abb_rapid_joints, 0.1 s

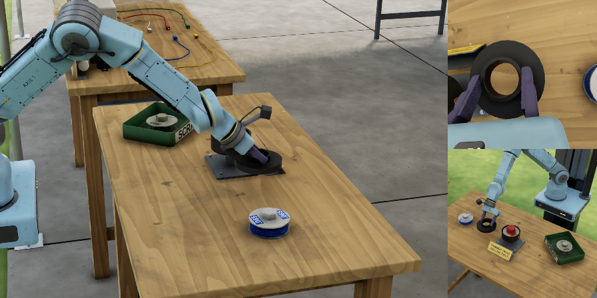R joints 37 43 29 98 59 -1 94, 709 -154 102, 72 5 -69, 6 -100 -1, 56. Torso joints 502. Camera 250 -1675 837, 22 89 -41, 97 -24 0
MoveAbsJ [37.2,43.4,29.3,97.9,59.3,-0.8,94.4], vmax, fine, tool0;
g_MoveTo 55.9;
Set_torso [501.7];

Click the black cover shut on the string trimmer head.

MoveAbsJ [27.6,36.0,16.4,97.6,57.9,10.4,96.2], vmax, fine, tool0;
g_MoveTo 46.7;
